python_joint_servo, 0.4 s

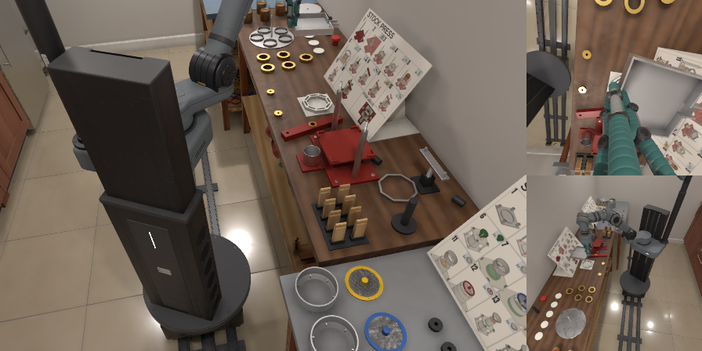R joints 36 -19 34 51 -38 116 -139, 590 -213 1072, 0 1 -100, 99 -12 0, 8. Torso joints 722. Base. Camera -662 -499 1648, 66 21 -72, 29 -96 -1
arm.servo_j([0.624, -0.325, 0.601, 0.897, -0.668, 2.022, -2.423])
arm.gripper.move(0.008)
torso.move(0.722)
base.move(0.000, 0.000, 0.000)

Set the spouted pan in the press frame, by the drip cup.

arm.servo_j([0.626, -0.330, 0.593, 0.906, -0.666, 2.014, -2.416])
arm.gripper.move(0.000)
base.move(-0.026, -0.014, -0.200)
